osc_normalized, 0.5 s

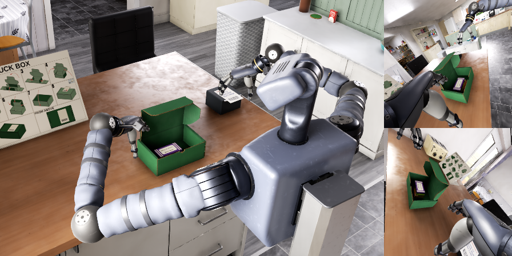R 598 -261 1164, 6 8 -100, 66 74 9, 95, tips 15 -7 123, 21 102 125, 4 104 125, -13 103 122, -28 99 105. L 518 191 1153, -1 -37 -93, -67 70 -27, 96, tips 15 11 124, 21 -104 125, 4 -104 125, -12 -105 121, -28 -103 103. Base. Camera -650 804 2129, 67 -47 -57, -54 -84 6

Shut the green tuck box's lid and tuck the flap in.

[0.278, 0.437, 0.129, 0.374, 0.046, 0.150, -0.39, 0.000, 0.023, 0.001, -0.001, -0.051, 0.003, 0.000, -0.064, 0.000, -0.001, -0.061, 0.001, 0.000, -0.033, 0.012, 0.581, -0.071, 0.184, 0.009, -0.070, -0.031, -0.41, 0.001, -0.068, 0.002, -0.001, 0.072, 0.002, 0.000, 0.055, 0.003, 0.001, 0.067, 0.000, 0.002, 0.052, 0.026, 0.000, 0.000, 0.000]
